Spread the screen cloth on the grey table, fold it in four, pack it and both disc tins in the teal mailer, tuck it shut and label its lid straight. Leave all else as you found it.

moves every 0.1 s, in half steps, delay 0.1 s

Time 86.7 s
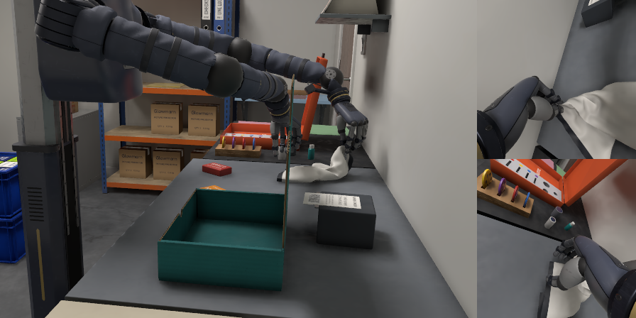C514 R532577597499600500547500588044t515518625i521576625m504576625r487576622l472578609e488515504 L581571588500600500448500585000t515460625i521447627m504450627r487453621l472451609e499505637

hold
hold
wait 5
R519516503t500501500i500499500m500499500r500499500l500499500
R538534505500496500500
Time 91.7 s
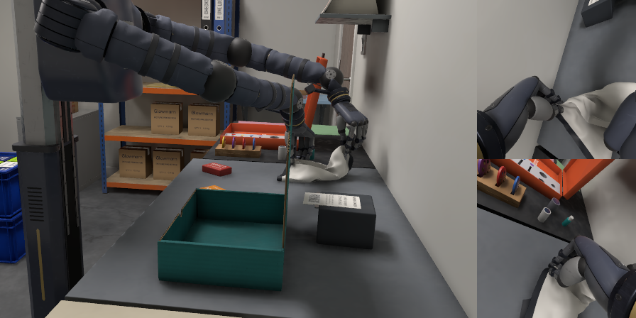C514 R543584598500600499545500590000t515532623i520545624m504544624r488547621l472549609e485519516 L581571587500600500448500585000t515460625i521446627m504450627r487453621l472451609e499505637

R500500500
hold
hold
hold
R484472503500498500500 L493480505500506500500
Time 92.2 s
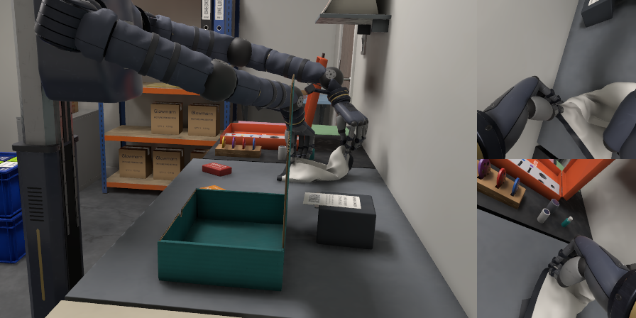C514 R543583599500600499544500590000t515532623i520545624m504544624r488547621l472549609e485519516 L581571587500600500448500585000t515460625i521446627m504450627r487453621l472451609e499505637

R471444507500496500500 L484460511500514500500
R463428507500496500500 L480446514500518500500
R457424508500496502500 L479442516500520500500
R455422510500496502500 L477442517500520500500
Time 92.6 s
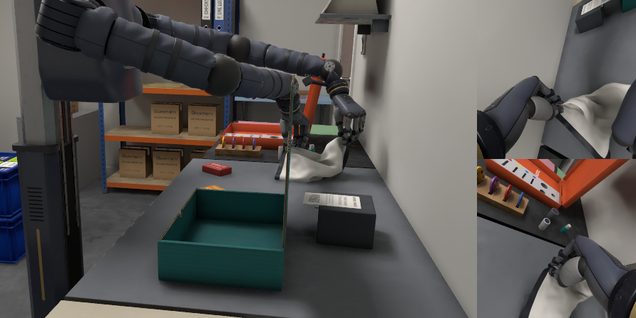C514 R536571600500600500542500591000t515532623i520545624m504544624r488547621l472549609e489513508 L578562590501600500457500590000t515460625i521446627m504450627r487453621l472451609e497501643

R455424510500496500500e515456481 L475444519500522502500
R450426514500496500500 L470448522500524502500
R444432515500496502500 L464450525500524500500e485474531
R438438518500494502500 L459456530500526500500e480478534
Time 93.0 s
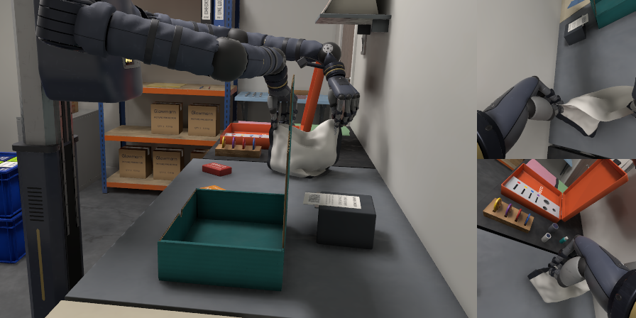C514 R526554603500600500540500592000t515532623i520545624m504544624r488547621l472549609e491504505 L571550595501600500473500596000t515460625i521446627m504450627r487453621l472451609e495496649

R438446518 L455462531500526502500e480482532
R448458516500496500500 L460472526500522502500
R463472511 L471480520500516502500
R481484506 L485490509500510502500
